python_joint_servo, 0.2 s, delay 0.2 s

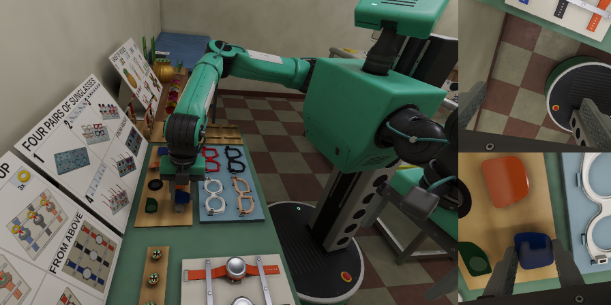R joints 99 2 -107 70 -76 77 -13, 638 81 35, 1 -1 -100, -98 19 -1, 40. L joints 19 115 -4 125 118 -90 30, 367 447 222, 0 0 -100, 0 -100 0, 110. Torso joints 477. Base. Camera 710 564 524, -31 -77 -57, -95 30 11
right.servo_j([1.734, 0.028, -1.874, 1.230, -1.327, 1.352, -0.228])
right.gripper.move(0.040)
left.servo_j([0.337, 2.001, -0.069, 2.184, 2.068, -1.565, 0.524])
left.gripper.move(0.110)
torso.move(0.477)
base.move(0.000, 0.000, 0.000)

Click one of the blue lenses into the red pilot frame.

right.servo_j([1.803, 0.284, -1.895, 1.644, -1.367, 1.309, -0.050])
right.gripper.move(0.032)
